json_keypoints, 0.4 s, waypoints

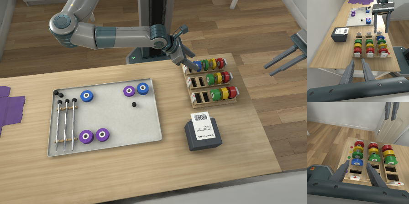R 524 49 86, 4 71 -70, 100 -5 1, 66. L 682 315 166, 9 -66 -74, -99 -12 0, 28. Base. Camera 1021 -265 786, -42 10 -90, 20 98 2
{"right": {"points": [519.3, -35.9, 170.8, 480.9, 51.3, 86.1, 567.0, 47.0, 86.5]}, "left": {"points": [671.6, 394.1, 255.1, 658.0, 311.6, 165.7, 705.6, 317.5, 166.0]}, "base": [0.0, 0.0, 0.000]}

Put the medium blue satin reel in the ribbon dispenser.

{"right": {"points": [534.7, -159.3, 223.2, 495.5, -127.8, 106.0, 581.6, -124.6, 109.8]}, "left": {"points": [671.4, 393.5, 255.6, 657.8, 311.1, 166.2, 705.5, 317.0, 166.4]}}
